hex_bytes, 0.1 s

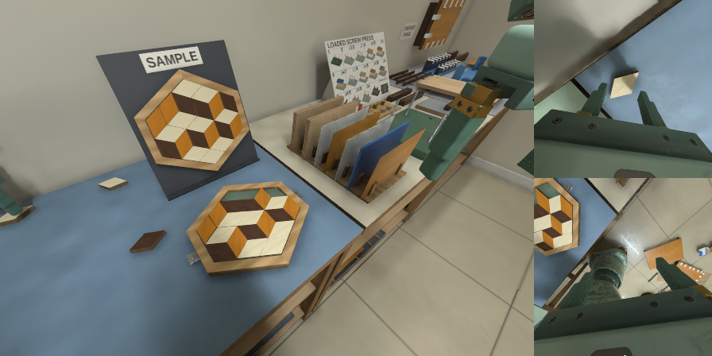R 239 141 174, 0 100 0, 100 0 7, 110. L -624 380 306, -1 100 -2, 99 0 -15, 55. Base. Camera 421, 0 68 73, 100 0 0

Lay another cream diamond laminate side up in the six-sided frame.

80080080080080080000080A7F982180280D80E7FA800800800
